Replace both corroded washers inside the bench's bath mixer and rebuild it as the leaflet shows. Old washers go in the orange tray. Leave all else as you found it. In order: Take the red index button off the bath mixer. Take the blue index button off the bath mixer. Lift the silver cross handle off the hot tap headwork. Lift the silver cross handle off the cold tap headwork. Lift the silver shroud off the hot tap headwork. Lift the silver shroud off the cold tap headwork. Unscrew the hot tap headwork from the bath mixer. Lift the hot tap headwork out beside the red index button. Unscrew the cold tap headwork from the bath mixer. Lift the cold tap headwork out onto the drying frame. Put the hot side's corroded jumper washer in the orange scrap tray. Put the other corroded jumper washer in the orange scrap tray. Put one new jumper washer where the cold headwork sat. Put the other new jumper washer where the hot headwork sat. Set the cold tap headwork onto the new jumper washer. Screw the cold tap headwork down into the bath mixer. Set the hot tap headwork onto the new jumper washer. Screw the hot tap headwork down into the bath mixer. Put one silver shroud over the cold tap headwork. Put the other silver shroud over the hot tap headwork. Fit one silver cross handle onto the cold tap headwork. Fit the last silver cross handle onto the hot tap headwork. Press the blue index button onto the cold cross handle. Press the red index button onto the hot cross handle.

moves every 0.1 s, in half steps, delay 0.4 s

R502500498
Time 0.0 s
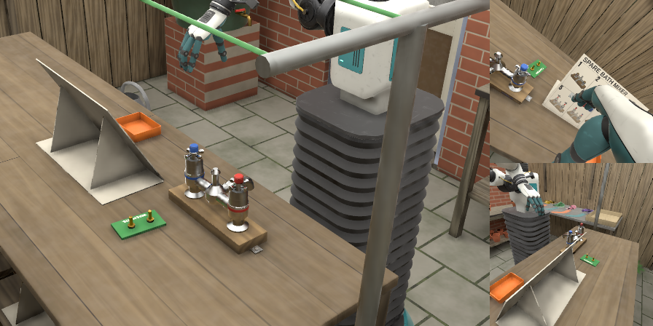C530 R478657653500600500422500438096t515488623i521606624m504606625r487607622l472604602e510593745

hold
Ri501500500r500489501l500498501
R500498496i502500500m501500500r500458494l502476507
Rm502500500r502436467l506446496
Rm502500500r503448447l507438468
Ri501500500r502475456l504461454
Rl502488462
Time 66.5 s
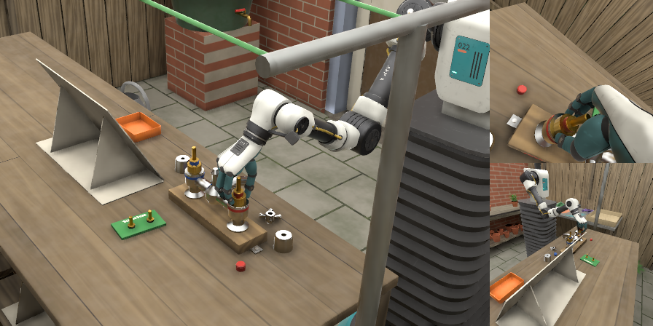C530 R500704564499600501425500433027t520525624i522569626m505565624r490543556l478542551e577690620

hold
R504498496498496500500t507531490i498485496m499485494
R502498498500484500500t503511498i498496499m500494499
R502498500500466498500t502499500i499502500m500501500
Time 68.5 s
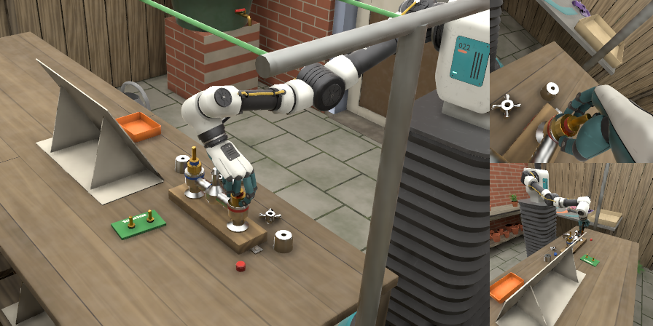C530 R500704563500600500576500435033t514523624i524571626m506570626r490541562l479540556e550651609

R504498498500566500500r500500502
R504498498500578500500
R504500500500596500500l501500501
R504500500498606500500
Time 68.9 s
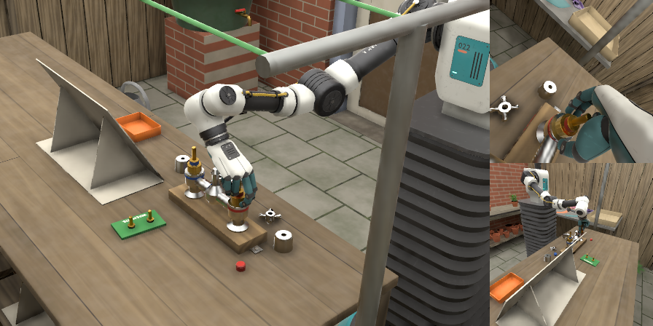C530 R500704563499600501559501419041t514519624i524575626m506575626r490541564l478540558e553666617

R504498498498608502500
R504498498500610502500
R502500498500610500500
R502500498502610500500
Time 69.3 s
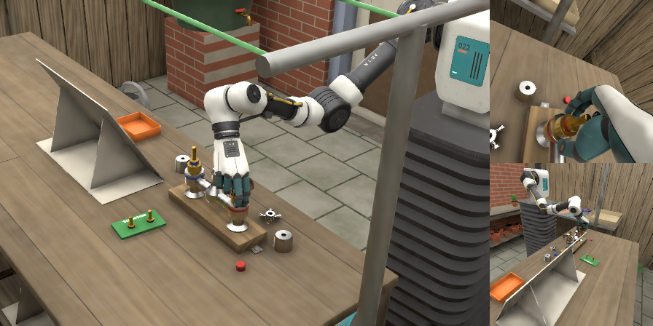C530 R500704563500600501502501400040t515519624i524574626m507574625r490541565l479539559e563682626

R502498498502610500500
R504498496502610500500
R502498496502610500500
R502500496504610500500
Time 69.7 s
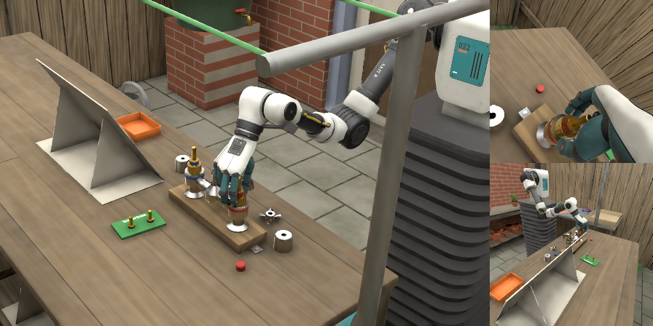C530 R500704563501600499431500428040t515519624i524574626m507574625r490541566l479539560e577690619

R502500496504610500500
R502498496504608500500
R502496498504610500500t500501500i500498500m500498500
R502496498502592500500t500505500i500494500m500495500
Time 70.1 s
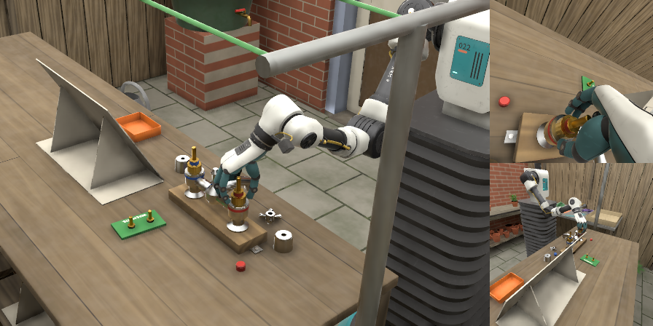C530 R500704563501600499400501509040t515519624i524574626m507574625r490541566l479539560e584686606

R502496500502568500500m500495500
R502498502502530500500t500505500i500495500m500495500
R502498500500488500500t501500500i500499500m500499500
R504498498498446500500t502514497i499494498m499493497r500500499l500500499
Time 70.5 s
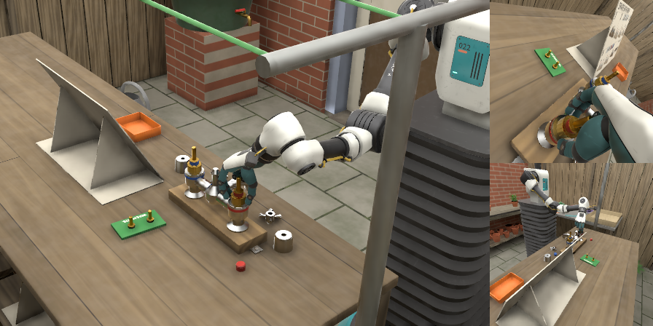C530 R500704563500600500428500569039t515519624i524573625m507573625r490541566l479539560e578672595

R504498500500416500500t502526492i498488496m499488495r500500497l500500497
R504498500500400500500t501529490i498486495m499486494
R502498502500394500500t500526491i498487496m500487495r500500497
R502498502500394502500t500525492i498486497r500500497l501501498
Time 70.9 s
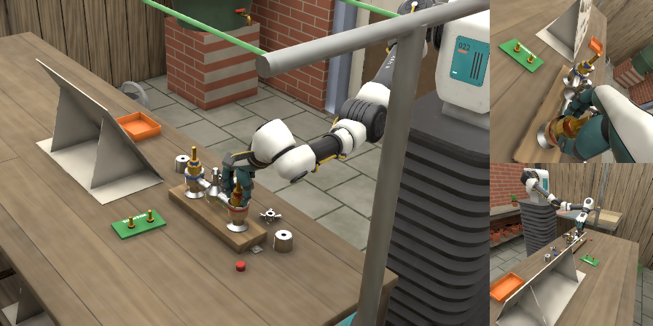C530 R500704563500600500436500577032t515522625i524569626m507570626r490541566l479539560e578673595

R502498502500394502500i498487497m500487496l501501498
R500498504500394500500t499523493i499488497m500488496r500500497l501501498
R500498504500392500500t498521494i499489497m500490497l500500498
R500498502500392500500t498518495i499491498m500492497r500501497l500500498
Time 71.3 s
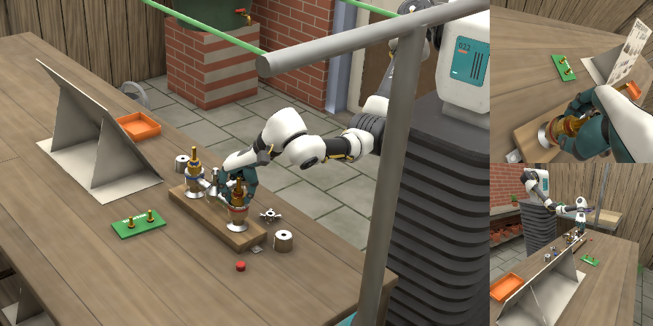C530 R500704563501600500401501516028t517525624i524567625m506569625r490541562l479540557e584686605

R500498502498392500500t497515496i499493498m500493498l500500498
R498498502498394500500t497513496i499494498m500494498r500501498l500501498
R498498502498394500500t496512497r500501498
R498498502500394498500i499495499m500495498l500501499
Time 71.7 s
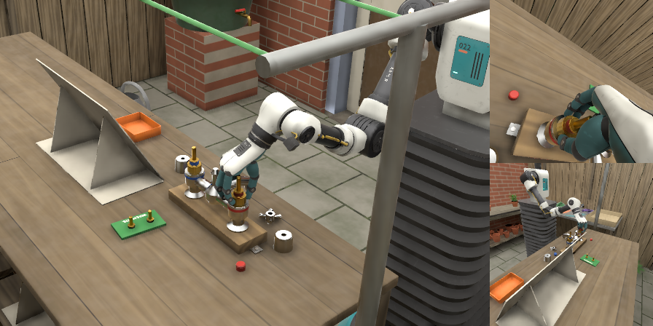C530 R501704563500600501423501436028t517524624i524567625m506569625r490541559l479540553e578690618

R496498502500394498500t497518495i499492498m500492497r499501499
R496498502498400498500t498522494i498491498m500491497
R496496500498412500500i498490498m499490497
R496496500498420500500t498518495i498492498m499492497
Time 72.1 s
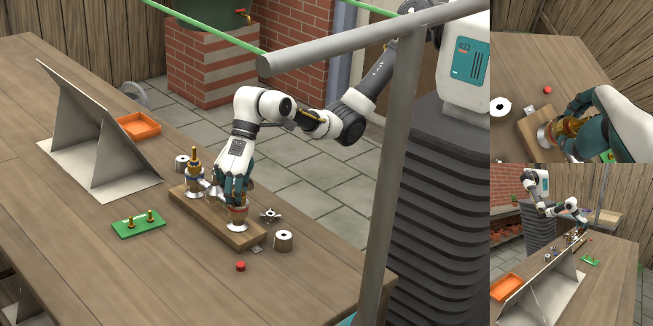C530 R501704563499600501479501402029t516524624i524567625m507569625r490542557l478541552e564683626

R496498498498432500500t499506499i500496499m500496499
R496498498500446500500t499498500i501500500m501500500
R498496498500468500500t499496500i500502500m500503500
Rt498495500i500503500m500504500
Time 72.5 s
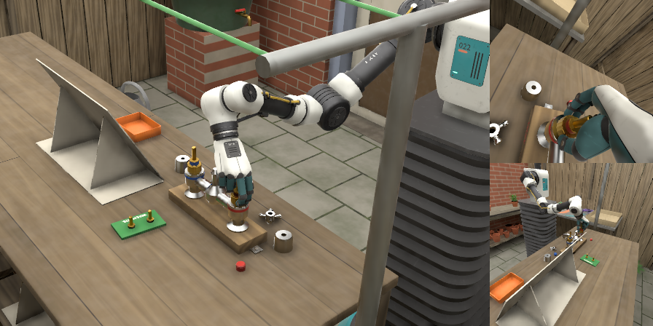C530 R501704563499600501545501411029t517525624i524568625m507569625r489543556l478542551e554668618

R502498500
Rt499499500
hold
hold
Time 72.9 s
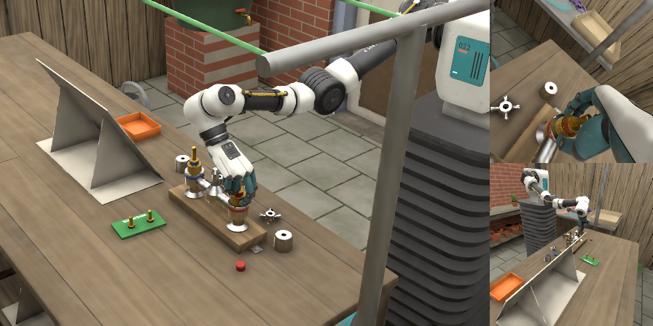C530 R500704563500600500571500430034t517522624i525571626m507571625r489543556l478542551e551657612

R504498500i499501500r500499504l500500502
R506498503t499500500i499502500l501498505
Rt499499500r501497504l500499503
Rr500499505l501498505
Rr500499505
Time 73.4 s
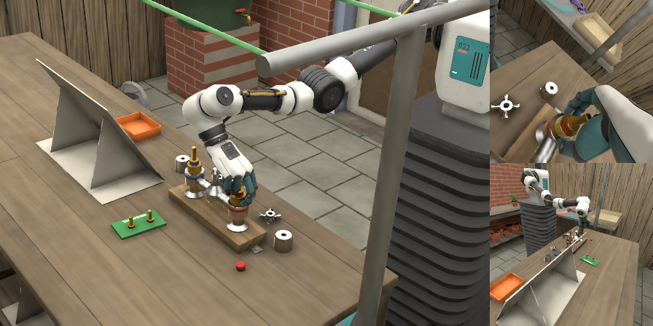C530 R500704563500600500571500430038t516520624i525572625m507574625r490542557l478542552e551657612

Rr500501503
R502498500500508500500m499501500r500500502l500500502
R502498500500526500500
R504500500502548500500r500500501
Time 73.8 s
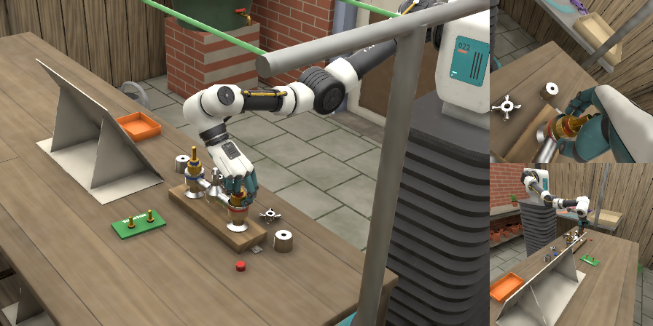C530 R500704563500600500571500430040t515519624i524574625m507574625r490540563l479539557e551658612

R504500500500568500500r500500501
R504498500500580500500
R504498502500590500500
R504498498500600500500
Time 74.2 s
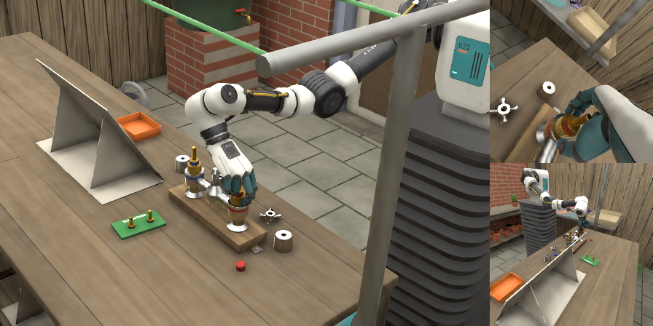C530 R500704563500600500557500418040t515519624i524574625m506575625r490540565l478539559e553665616

R504500498500604500500
R504498498500604502500
R504500498500606502500
R502500498500606502500
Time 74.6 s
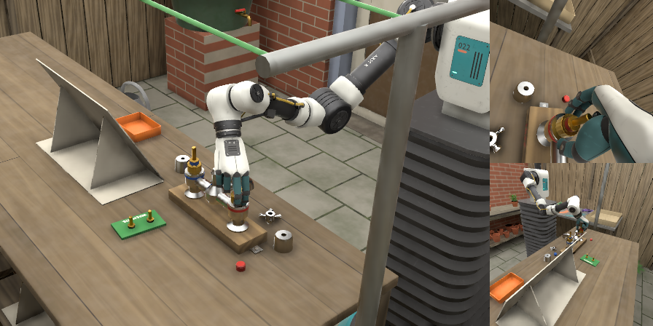C530 R500704564500600501497501400040t515519624i524574625m506575625r490540566l478539559e562681626

R502500498502606500500
R502498498502606500500
R502498496502606500500
R502498496502606500500
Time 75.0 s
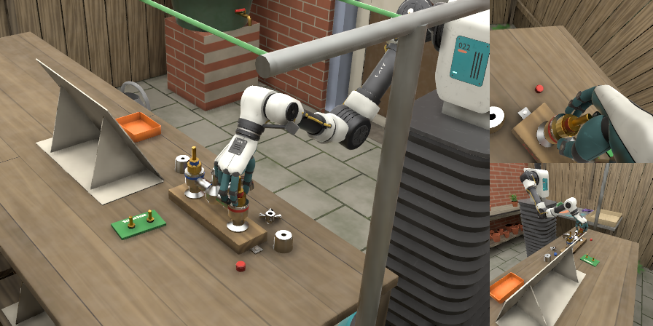C530 R501704564500600499429500429040t515519624i524574625m506575625r490540566l478539559e576690621

R504500496504606500500
R502500496504606500500
R502498496502606500500
R502496498502604500500t500504500i500495500m500495500
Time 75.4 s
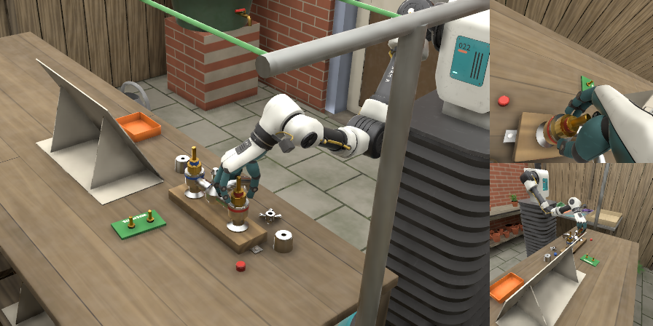C530 R501704564500600499400500497040t515519624i524574625m506575625r490540566l478539559e584687608

R502496500502586500500
R502498500502558500500t500504500i500494500m500495500
R502498502500516500500t500504500m500496500
R504498500500474498500t500505499i499497499m500497499
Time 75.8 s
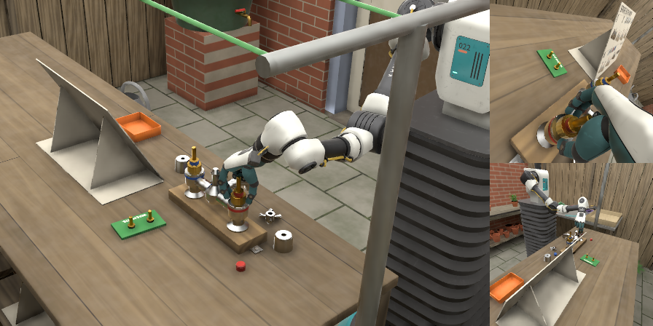C530 R501704563500600500426500567039t515520624i524573626m506574625r490540566l478539559e580675596

R504498500500434498500t502520495i498490497m500490496r500500498l500500498
R504498500500408500500t502532489i498484495m500485494r500500497l501500497
R504498500500398500500
R502498502500396500500i498483495m500484494r500500497l501501497
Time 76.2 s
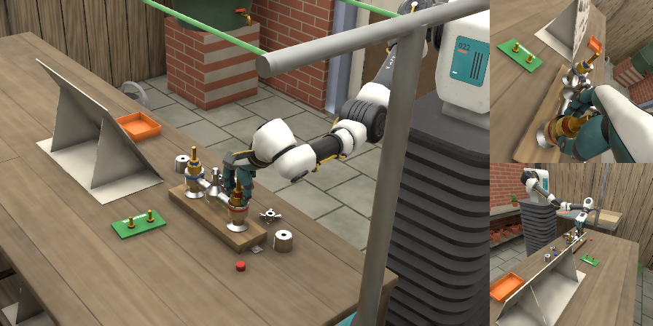C530 R500704563500600500438500578032t516522624i524569626m506569626r490540566l478539559e577671594

R502498502498394500500t501527491i498484496m499485495r500500497
R502498500498394502500t500525492i498486496m499487495l500500498
R502498500500394502500t500521494i498488497m499489496r500500497l500500498
R502498500500394500500t499518495i498490497m500491497l500500498
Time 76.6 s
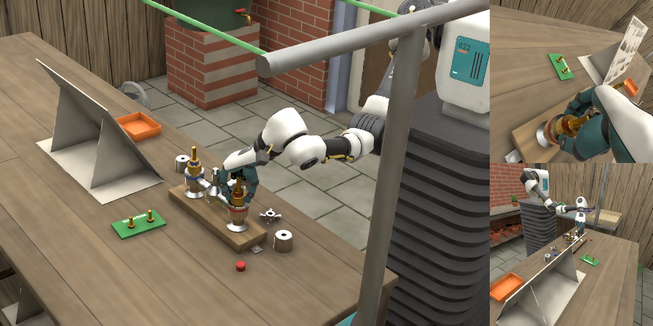C530 R501704563501600501402501520028t516525624i524568625m506569625r490540563l479540556e584684603

R502498500500392498500t499515496i498492498m500492497r500501497l500501498
R502498502498394498500t499513497m501493498l500501498
R502498502498394500500t499512497i499493498r500501498
R502498502498394500500t499514497i499492498r500501499
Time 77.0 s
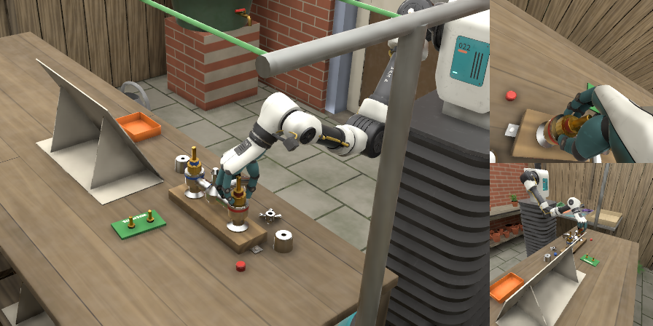C530 R501704563500600501415500447029t516525624i524568625m506569625r490540559l479540554e580690616

R502498502500394498500t499515496i499491498m500492497r500501499l500501499
R502498500500394496500t499517496m499491497
R502498500500402498500r499501499
R502498502498410498500r499501499
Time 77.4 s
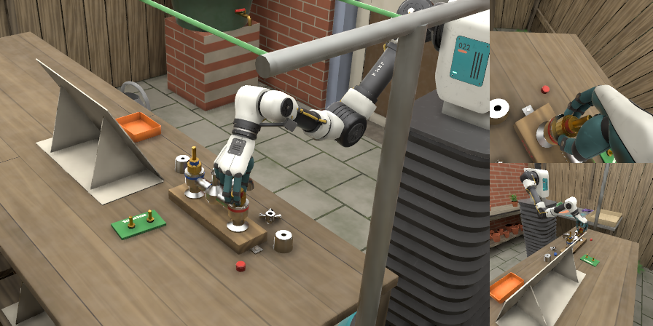C530 R501704563499600501475500403029t516524624i524568625m507569625r490541557l478541552e567685626

R502498500498420498500t500510498i499495499m500495499r500501500
R500498500500434498500t500501500i500499500m501499500r501500500
R502498500t500498500i500502500m501502500
R504498500500506500500t499496500i500503500m500504500r500499500
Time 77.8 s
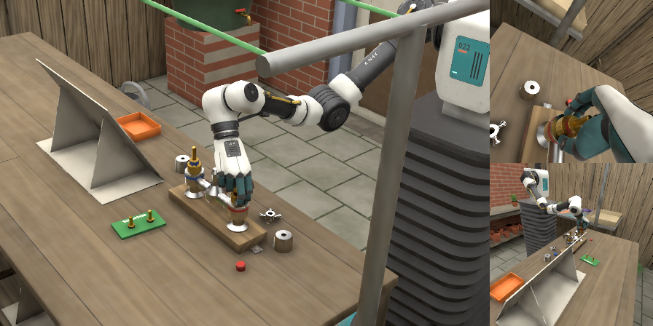C530 R501704563499600500544501410029t516524624i524568625m506569625r490542556l478542551e555671620

R504498502500540500500t499496500i500504500
R504498502500566500500m500503500
R502498500500582500500i500502500r500500503l501498502
R504500498500592500500r500499504l500499502
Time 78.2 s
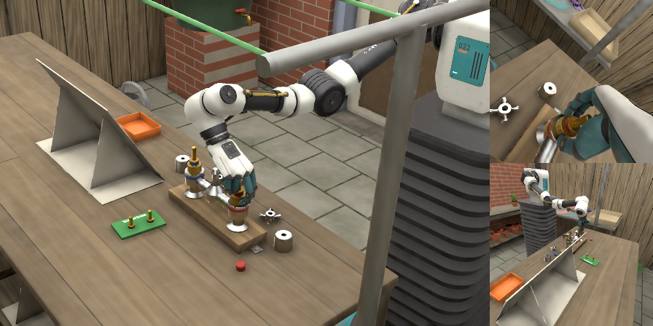C530 R500704563500600500565500424034t516522624i524571626m507571625r491542556l478542551e552662615

R504498498500600500500r499501505l501498506
R504498498500604500500r500499505l500500504
R502498498500604502500r500499504l500499502
R504500498500604502500r500498503l500500502
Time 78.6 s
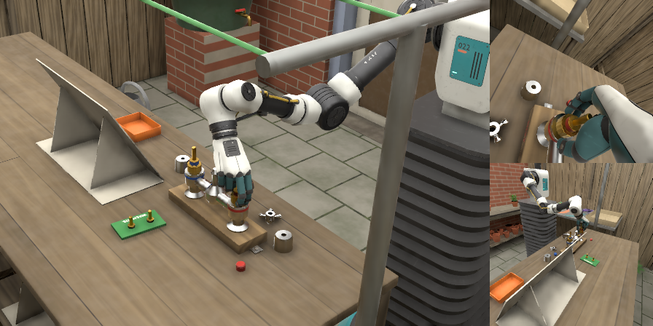C530 R500704564500600501516501401040t516519624i524574626m506574626r490541559l479541552e559677625

R504500498500606500500t499500500r500500502
R502500498502606500500r500500502
R502500498502606500500l500500502
R502498496502606500500
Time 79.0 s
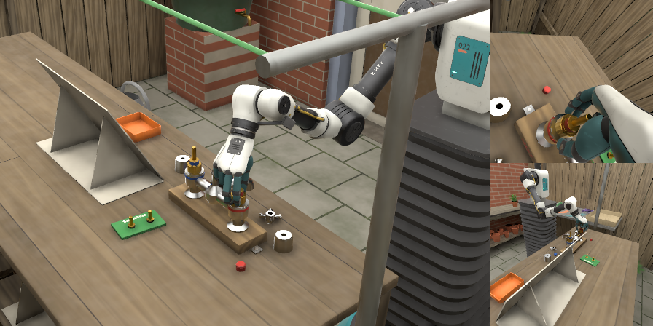C530 R501703564500600499436500423040t516519624i524574626m507574626r490540564l478540557e573689624

R502498496504606500500
R502500496504606500500l501499501
R502500498502606500500
R502498498502604500500
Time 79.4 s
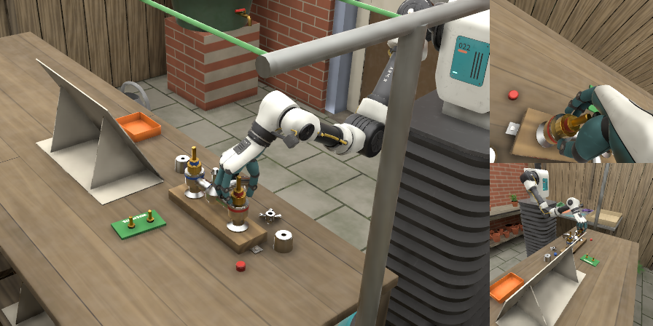C530 R501703564500600499402500479040t515519624i524574626m507574626r490540566l478540559e584689611

R502498498502602500500t500505500i499494500m500495500
R502498498502584500500
R502496500502560500500t500505500m500494500
R504496502500534498500t501504499i500497499m500498499
